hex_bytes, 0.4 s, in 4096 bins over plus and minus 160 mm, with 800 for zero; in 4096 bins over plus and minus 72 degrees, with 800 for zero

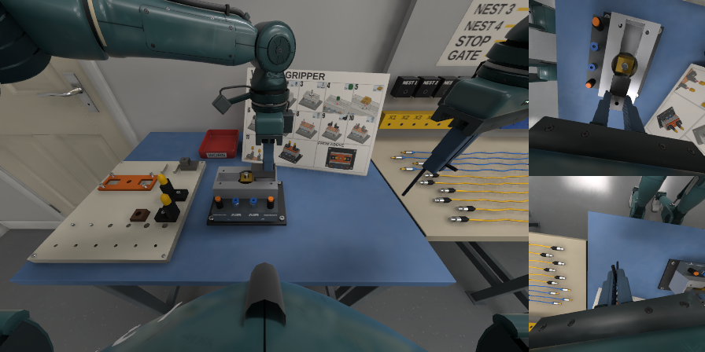R 275 176 219, -1 100 3, -93 0 -36, 4. L 8 248 313, 0 100 -6, 1 6 100, 22. Base. Head 0 43. Camera 1245, 0 68 73, 100 0 0

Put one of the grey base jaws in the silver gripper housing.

800800800800800800FFF8027FF854800800800FFC800800800800800
